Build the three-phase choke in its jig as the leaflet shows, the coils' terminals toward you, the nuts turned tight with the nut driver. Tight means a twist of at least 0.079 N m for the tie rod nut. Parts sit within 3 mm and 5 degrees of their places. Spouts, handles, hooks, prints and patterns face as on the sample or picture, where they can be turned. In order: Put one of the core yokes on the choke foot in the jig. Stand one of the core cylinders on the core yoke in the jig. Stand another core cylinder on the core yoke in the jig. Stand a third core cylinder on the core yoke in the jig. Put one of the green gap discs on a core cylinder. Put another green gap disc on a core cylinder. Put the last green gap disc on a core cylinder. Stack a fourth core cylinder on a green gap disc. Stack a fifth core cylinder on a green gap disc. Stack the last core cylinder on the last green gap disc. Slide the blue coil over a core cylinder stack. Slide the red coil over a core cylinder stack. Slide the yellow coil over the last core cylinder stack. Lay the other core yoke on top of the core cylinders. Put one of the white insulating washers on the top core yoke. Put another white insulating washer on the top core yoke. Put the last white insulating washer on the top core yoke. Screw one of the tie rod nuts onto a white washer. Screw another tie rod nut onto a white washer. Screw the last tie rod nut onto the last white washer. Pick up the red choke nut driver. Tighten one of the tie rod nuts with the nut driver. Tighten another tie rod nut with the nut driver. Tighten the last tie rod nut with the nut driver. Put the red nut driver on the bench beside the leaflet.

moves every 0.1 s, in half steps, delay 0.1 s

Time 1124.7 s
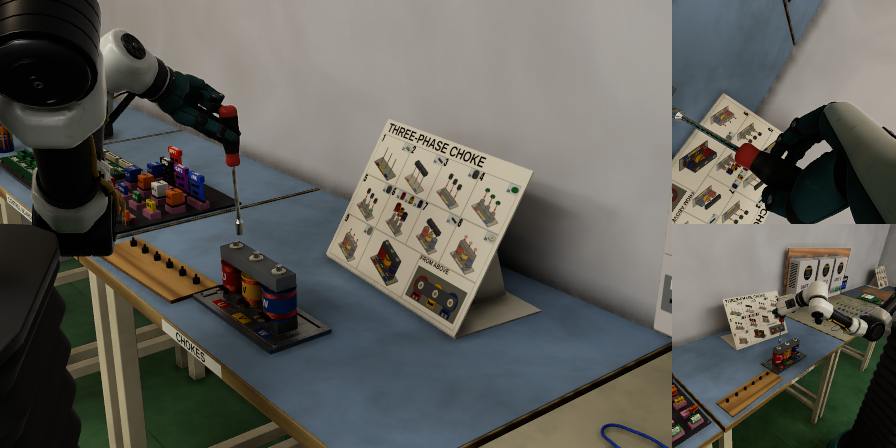C520 R456588599586552501483526595024t516524624i524565626m506561625r490543556l478542551e418590508

R502484495501462502500
R502482495500462500500m500488495
R502484495498462501500i498484494
R503482497498462501500
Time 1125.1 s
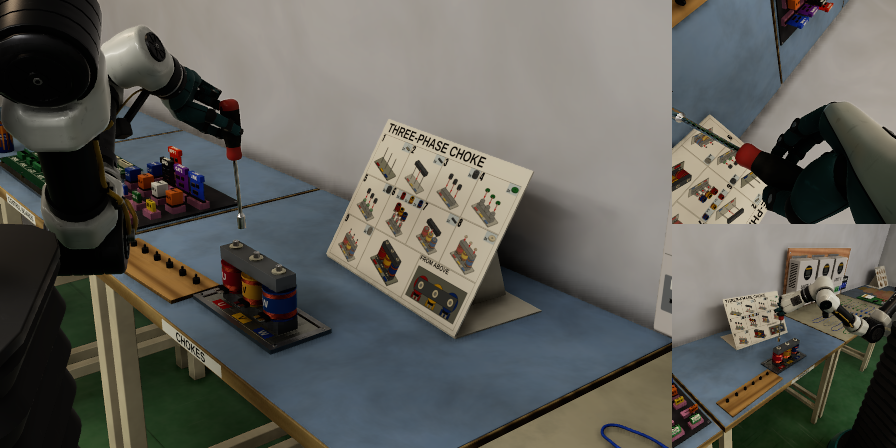C520 R456585599581552527454526585023t516525624i523565626m506561625r490543556l478542551e425594503

R503484497498462501500
R503484497500464500500
R504486494501462502500
R505486496499462503500
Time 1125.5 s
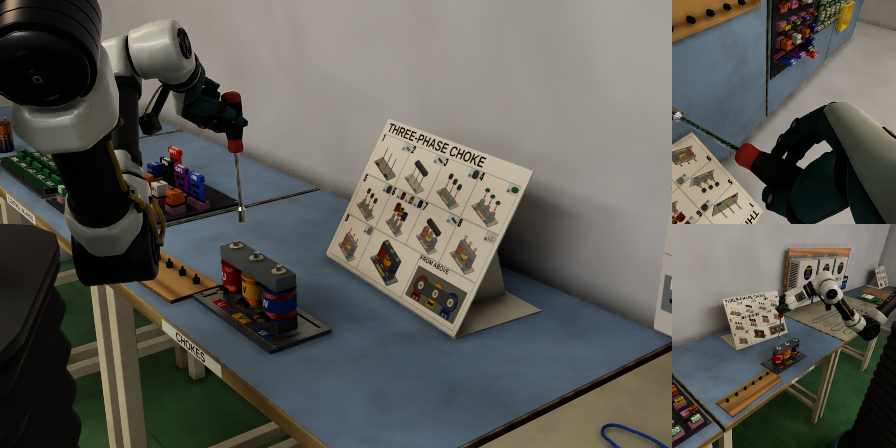C520 R457583600572553545436527572023t516524624i523565625m506561625r490543556l478542551e432596502

R505486496498462501500
R503488497498466501500
R500490496500470500500
R498492496500482500500
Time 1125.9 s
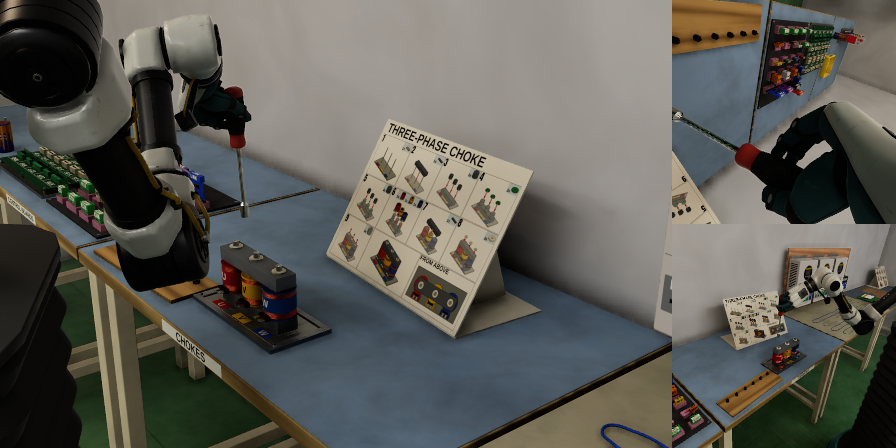C520 R457581600557554562419527552023t516524624i523565625m506560625r490543556l478542551e447595500

hold
R497496499
hold
Rt501525492i498485495
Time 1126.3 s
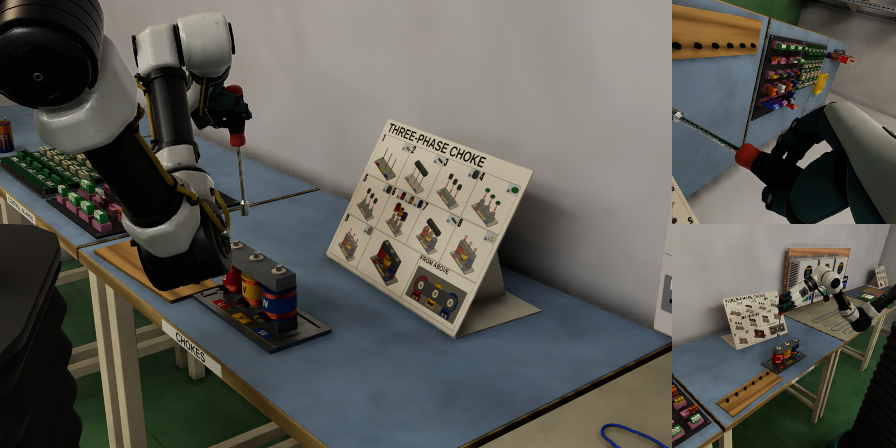C520 R457580600552554566415527545023t516524624i523565625m506560625r490543556l478542551e452595499

hold
B499499501
B495495506
B490490513
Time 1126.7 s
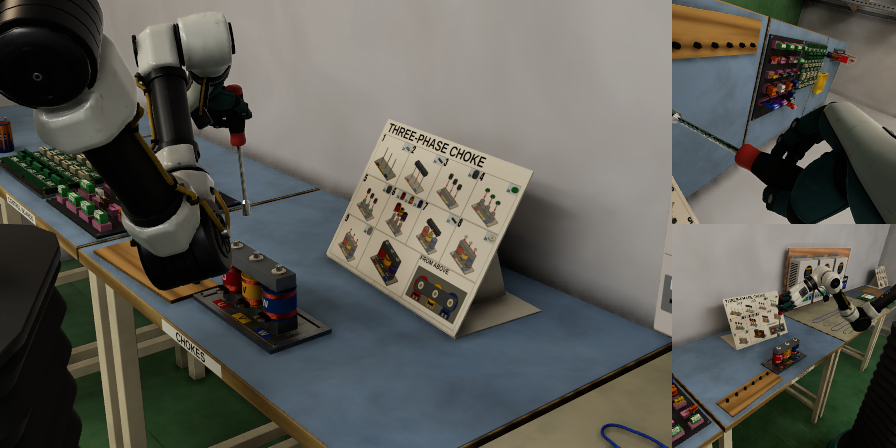C520 R457580600552554566415527545023t515524624i523564625m506561625r490543556l478542551e452594499

B485484520
B480479525
B475475530
B473472534
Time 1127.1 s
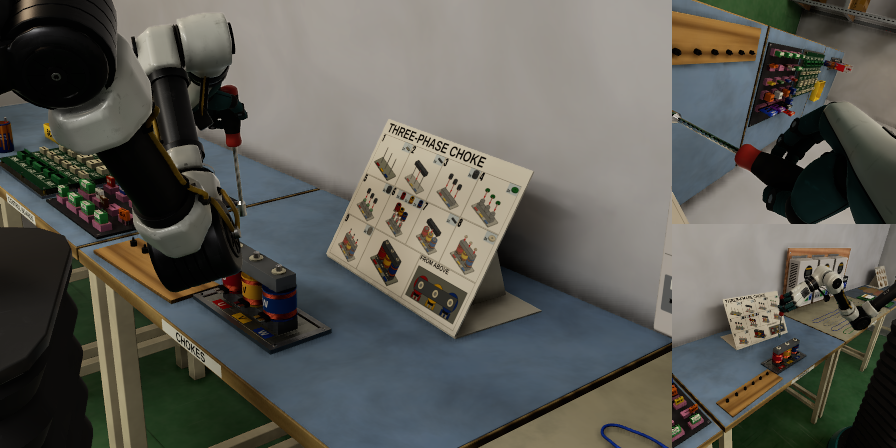C520 R456580599548554569413527541023t515524624i523564625m506561625r490543556l478542551e457595497

B471469538
B469467540
B469467541
B470468540
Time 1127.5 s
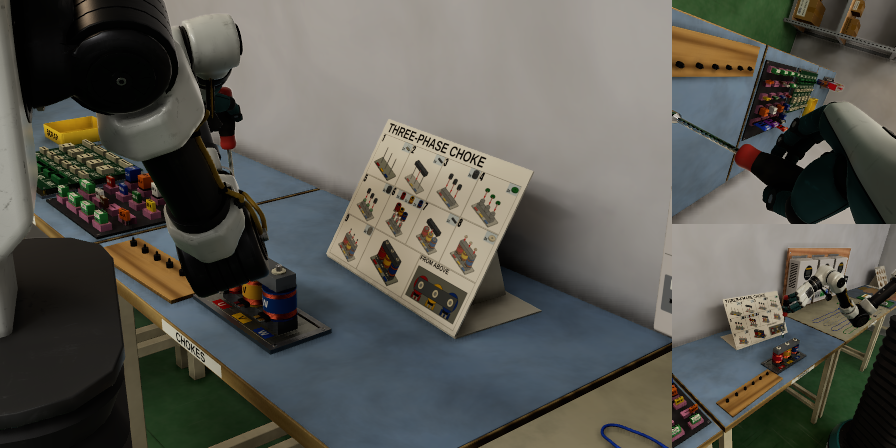C520 R453580595541554574409527531023t515524624i523564625m506561625r490543556l478542551e465594494

B470469538
B473471535
B476474531
B479478527
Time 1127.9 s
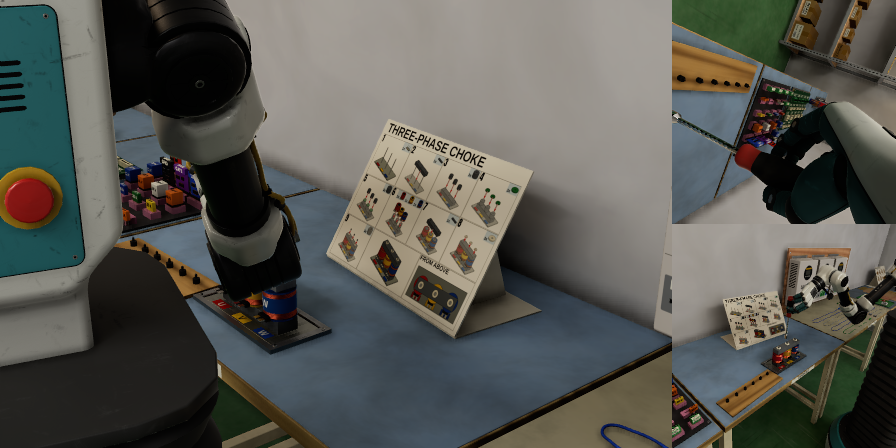C520 R452580591532554578406527520023t515524624i523564625m506561625r490543556l478542551e474595492

B483483521
B489489515
B494494508
hold
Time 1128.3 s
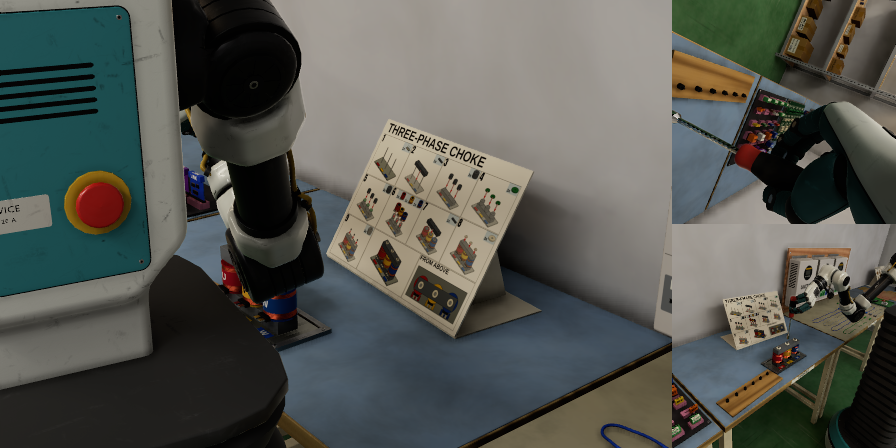C520 R451580588526554580405526514023t515524624i523564625m506561625r490543556l478542551e479595491

hold
hold
hold
hold
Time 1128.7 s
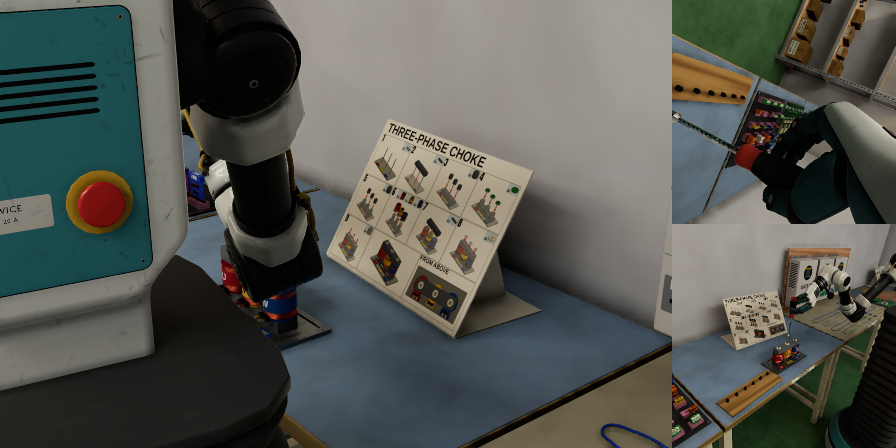C520 R450580589526554580405527513023t515524624i523564625m506561625r490543556l478542551e480595491

hold
hold
hold
hold
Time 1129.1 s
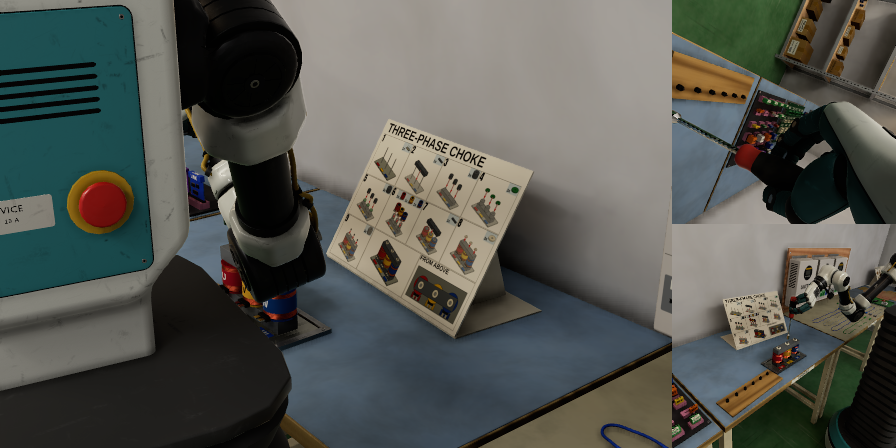C520 R450580589526554580405527513023t515524624i523564625m506561625r490543556l478542551e480595491

R504498494499486498500
R510502489500472496500
R518506485500464496500
R519508485500462496500
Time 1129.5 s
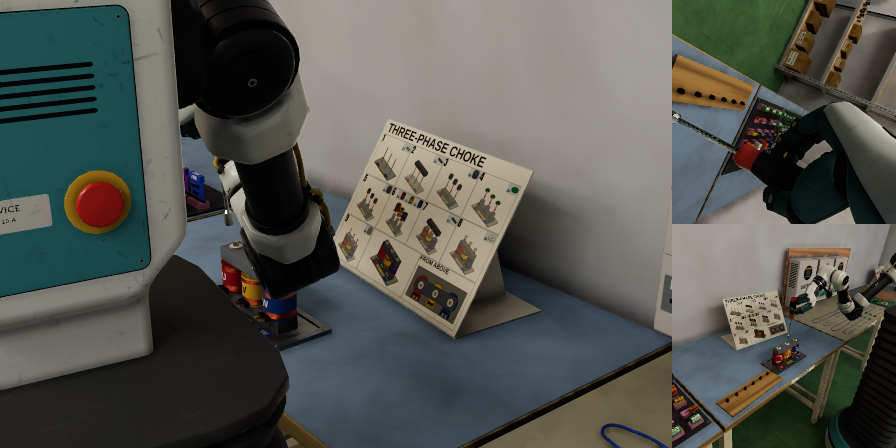C520 R451581588519554582404528504023t515524624i523564625m506561625r490543556l478542551e487594492

R519512483500460496500
R517514484502458495500
R517516484502458495500
R519516485501458493500
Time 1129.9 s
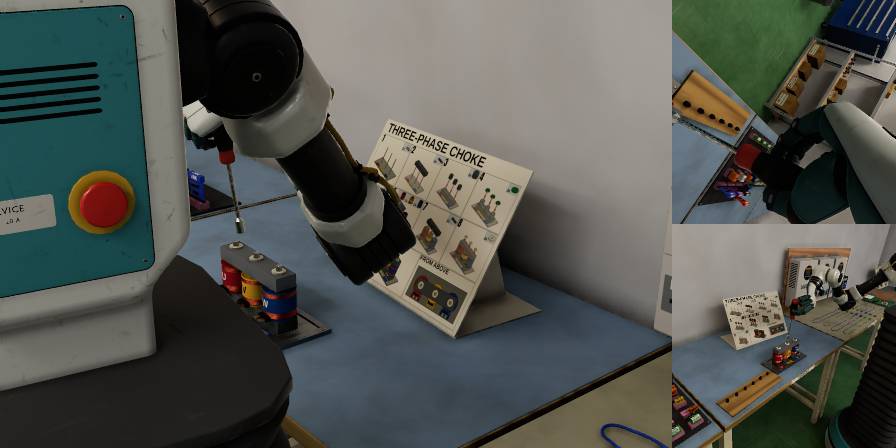C520 R454584585498553585408532478023t515524624i523564625m506561625r490543556l478542551e508587491

R518518485502460495500
R517516488502460495500
R513516490500464496500
R509510491501468497500
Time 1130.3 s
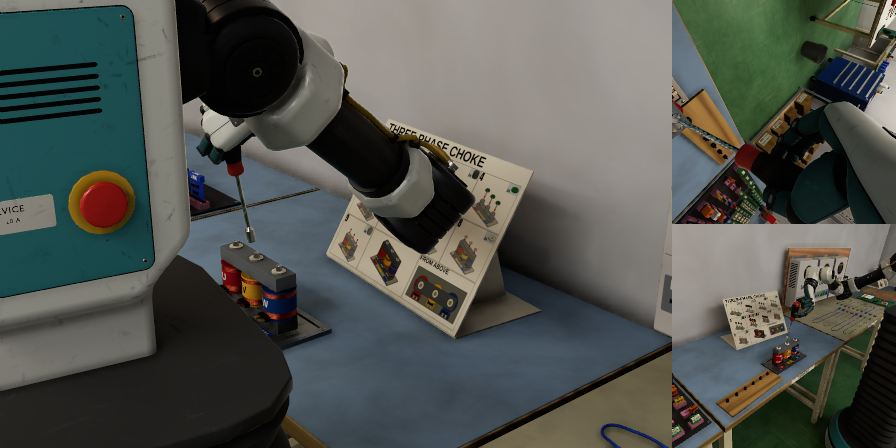C520 R458589582473552581421537450023t515524624i523564625m506561625r490543556l478542551e524576490

R504504494501480497500
hold
hold
hold
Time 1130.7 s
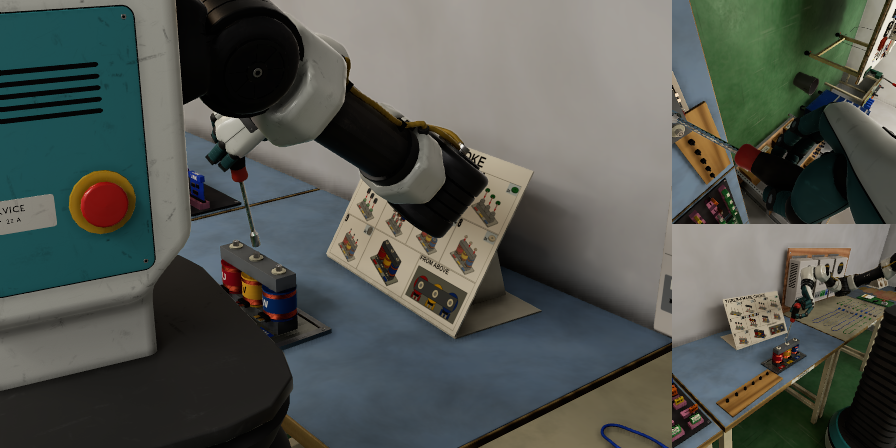C520 R458590581464552577428538441023t515524624i523564625m506561625r490543556l478542551e525574491

hold
R497500499496502500500
R495500498491502500500
R492500497491500500500
R493500499495500498500t503525492m499488494
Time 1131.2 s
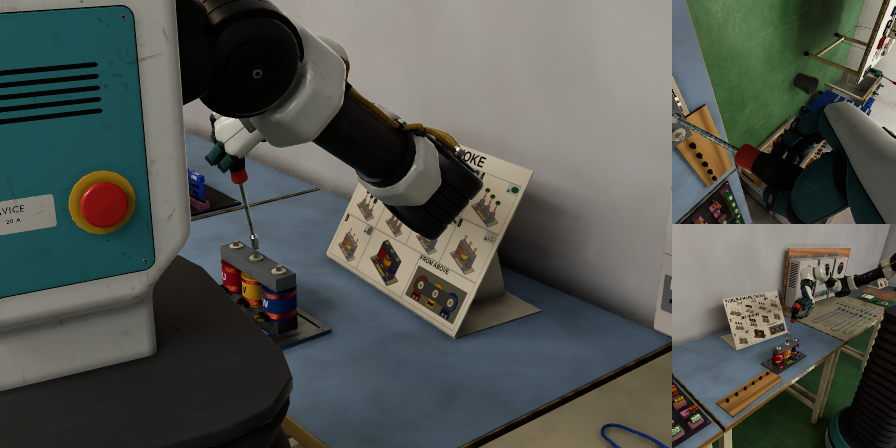C520 R458591581465555576428536441023t515524624i523564625m506561625r490543556l478542551e523575492

hold
hold
R501496497500500500500
hold
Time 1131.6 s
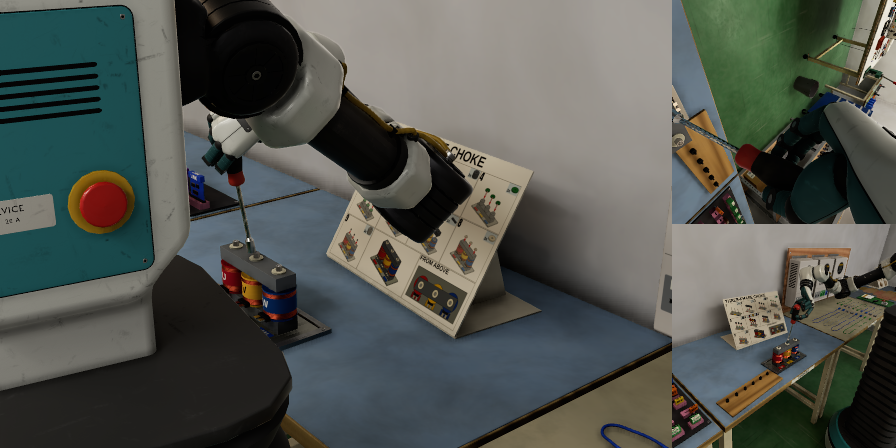C520 R457592581465557575428535440023t515524624i523565625m505560625r490543556l478542551e521576493

hold
R497498497498500496500
R496498495499500494500
R497500497
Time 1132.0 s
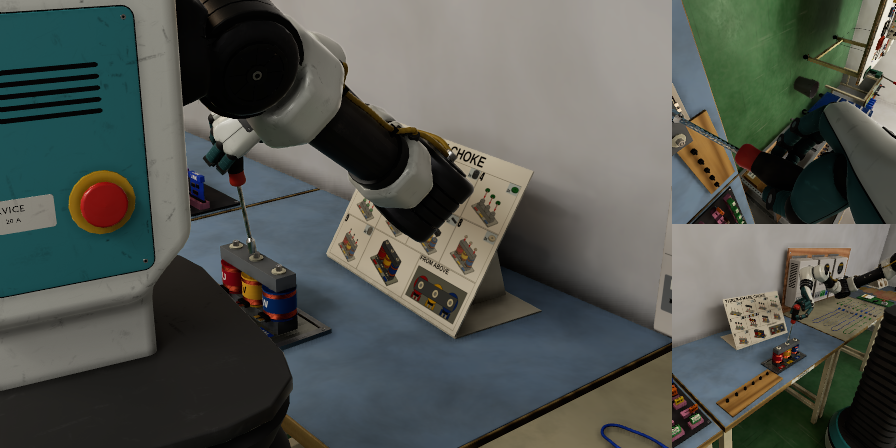C520 R458592581466558574429535440023t515524624i523565625m505560625r490543556l478542551e520576493

R498502496
hold
hold
hold
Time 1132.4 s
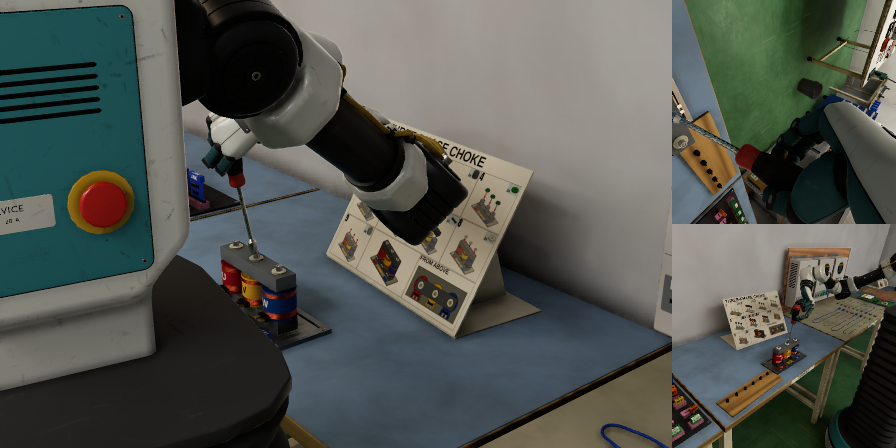C520 R457592581467558574429536440023t515524624i523564625m505560625r490543556l478542551e520577493

hold
R503498501
R508500503499502498500
R508500503502514499500
